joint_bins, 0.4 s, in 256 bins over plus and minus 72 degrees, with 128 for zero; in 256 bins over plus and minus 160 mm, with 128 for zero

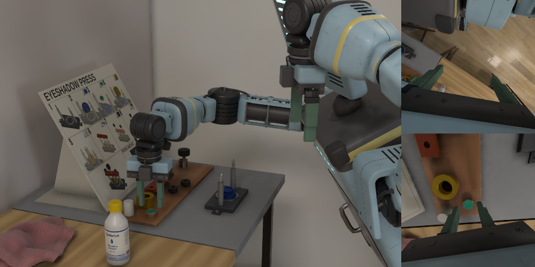R joints 125 23 -91 76 94 -92 -22, 595 -129 50, 0 0 -100, -96 26 0, 40. L joints 18 134 65 110 -30 107 -119, 283 231 370, 0 0 -100, 0 100 0, 110. Torso joints 371. Base. Camera 519 1249 693, -4 -95 -31, -100 4 -1

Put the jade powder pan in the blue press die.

125 128 127 129 126 130 128 93 128 128 128 128 128 128 128 255 128 128 128 128
